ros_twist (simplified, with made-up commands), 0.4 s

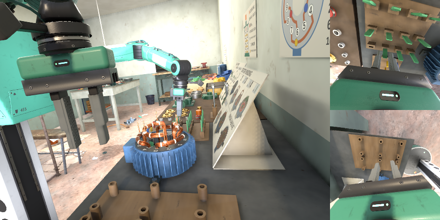R 569 -342 1033, 1 0 -100, -96 -26 -1, 32. L 594 289 890, -14 -1 -99, 0 -100 1, 21. Base. Camera 749 -571 1122, -25 94 -23, 97 22 -13

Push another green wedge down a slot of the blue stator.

right_twist: {linear: {x: 0.000, y: 0.000, z: 0.000}, angular: {x: 0.00, y: 0.00, z: 0.00}}
right_gripper: {position: 0.032}
left_twist: {linear: {x: 0.000, y: -0.002, z: -0.004}, angular: {x: 0.00, y: 0.01, z: -0.01}}
left_gripper: {position: 0.021}
cmd_vel: {linear: {x: 0.000, y: 0.000}, angular: {z: 0.000}}
